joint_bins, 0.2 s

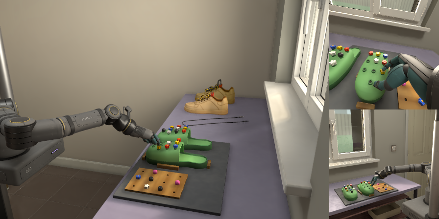R joints 41 88 87 105 -130 52 107, 579 208 104, 17 56 -81, 97 -25 3, 23, tips 13 15 105, 13 64 106, 5 37 62. Torso joints 558. Base. Camera 918 -798 617, -26 91 -33, 96 27 -1

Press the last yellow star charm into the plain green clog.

130 124 130 136 121 145 148 70 128 128 128 128 128 128 128 128 128 128 128 128 128
